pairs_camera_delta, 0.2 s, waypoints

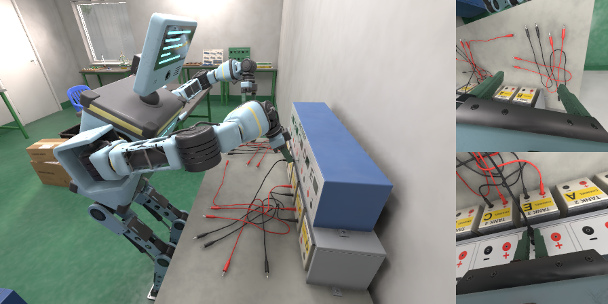R 233 23 799, 55 75 36, 14 -51 85, 11. L 118 -261 1178, 2 98 18, 50 -17 85, 110. Base. Camera 1444, -3 -86 -51

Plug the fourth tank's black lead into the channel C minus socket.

R: position x=+10 y=+0 z=-1 rotation rx=-0.1 ry=+0.0 rz=-0.2 grip=-11 | L: position x=+0 y=+0 z=+0 | base forward=+0 left=+0 turn_left=+0.0
